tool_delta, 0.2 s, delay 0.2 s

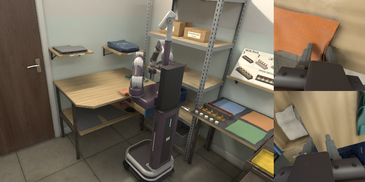R 220 838 2105, 0 100 -1, -48 1 88, 34. L 24 902 1968, -18 97 -14, 76 23 61, 39. Base. Camera 1744, 3 43 90, 100 -6 0

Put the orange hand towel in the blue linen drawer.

L501506484491500500516
